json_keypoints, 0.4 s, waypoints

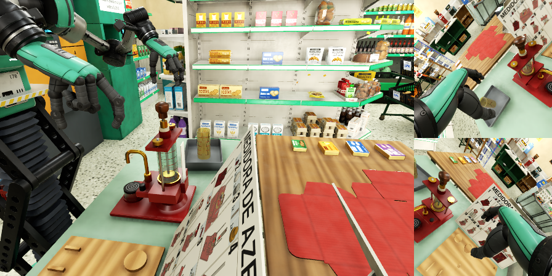R 415 -208 1113, 0 0 -100, 96 27 0, 80, tips 15 -1 124, 24 94 125, 7 94 125, -10 40 66, -22 39 60. L 421 197 1110, 1 0 -100, -96 28 -1, 81, tips 16 0 124, 24 -98 125, 7 -93 125, -10 -40 65, -21 -39 58. Camera 691 -558 1255, -16 90 -41, 99 17 -1
{"right": {"points": [415.7, -208.3, 1233.4, 367.4, -221.6, 1113.5, 463.4, -194.9, 1113.2], "thumb": [14.9, -0.6, 124.0], "index": [23.7, 93.8, 125.2], "middle": [6.5, 94.3, 125.2], "ring": [-9.9, 40.4, 66.2], "little": [-21.6, 39.3, 59.8]}, "left": {"points": [419.8, 197.1, 1230.1, 372.3, 210.9, 1109.7, 469.4, 182.9, 1110.5], "thumb": [15.7, 0.2, 124.3], "index": [23.8, -98.5, 125.3], "middle": [6.6, -93.4, 124.8], "ring": [-9.9, -40.2, 64.6], "little": [-21.4, -38.8, 58.4]}}

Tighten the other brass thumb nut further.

{"right": {"points": [416.1, -208.3, 1233.2, 367.7, -221.7, 1113.4, 463.4, -195.0, 1113.0], "thumb": [14.9, -0.5, 124.0], "index": [23.7, 93.7, 125.1], "middle": [6.4, 93.8, 125.1], "ring": [-10.0, 39.7, 65.4], "little": [-21.4, 39.3, 60.0]}, "left": {"points": [415.6, 206.4, 1235.5, 368.2, 220.3, 1115.3, 464.4, 193.9, 1115.8], "thumb": [15.7, 0.8, 124.3], "index": [23.7, -94.9, 125.3], "middle": [6.7, -94.1, 124.7], "ring": [-9.9, -40.1, 65.4], "little": [-21.2, -39.0, 59.1]}}
